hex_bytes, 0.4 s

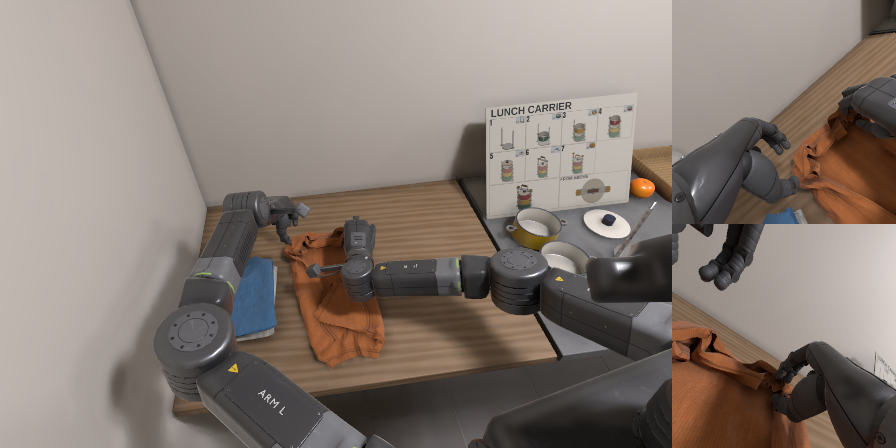R 14 734 707, 2 77 64, 3 -64 77, 23, tips 15 28 124, 23 65 126, 6 66 125, -9 40 66, -21 39 59. L -143 662 668, 11 99 10, -11 11 -99, 40, tips 15 -19 124, 23 -75 125, 7 -74 126, -10 -40 66, -21 -39 60. Base. Camera 764, -3 69 72, 100 4 0

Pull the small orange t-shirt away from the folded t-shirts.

80185184A800800800C2F800800800800800800800800800800800800800800800800800800800800800937800800800800800800800800800800800800800800800800800800
